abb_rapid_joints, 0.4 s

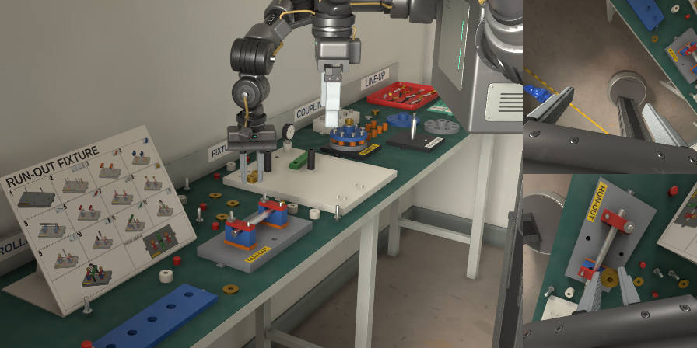R joints 91 12 -115 86 -65 3 -112, 542 -121 143, 0 0 -100, 99 10 0, 26. L joints 145 47 -124 128 -76 33 164, 400 330 442, 0 0 -100, 0 -100 0, 110. Torso joints 886. Base. Camera 486 1482 781, 2 -93 -37, -100 -2 0
T_ROB_R: MoveAbsJ [91.0,12.2,-115.1,85.5,-65.1,3.1,-112.2], vmax, fine, tool0;
T_ROB_R: g_MoveTo 26.2;
T_ROB_L: MoveAbsJ [144.8,47.0,-124.0,128.3,-75.6,33.0,164.5], vmax, fine, tool0;
T_ROB_L: g_MoveTo 110.0;
Set_torso [885.6];
Set_base [0.0,0.0,0.0];

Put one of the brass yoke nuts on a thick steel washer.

T_ROB_R: MoveAbsJ [89.9,0.0,-120.2,66.4,-61.8,11.5,-134.0], vmax, fine, tool0;
T_ROB_R: g_MoveTo 0.2;
T_ROB_L: MoveAbsJ [144.8,46.9,-123.9,128.3,-75.6,33.0,164.5], vmax, fine, tool0;
